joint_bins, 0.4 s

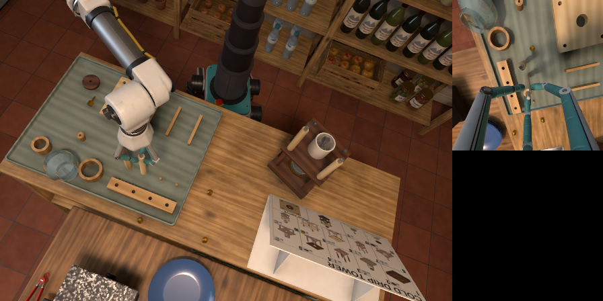R joints 78 53 -91 93 82 -80 -75, 607 -344 143, 0 0 -100, -44 90 0, 14, tips 0 -13 199, 12 7 200, -12 7 200. Torso joints 448. Base. Camera 952 -238 1037, -39 14 -91, 1 99 15

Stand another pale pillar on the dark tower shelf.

137 130 128 132 134 121 129 1 128 128 128 128 128 128 128 128 128 129 128 128 128
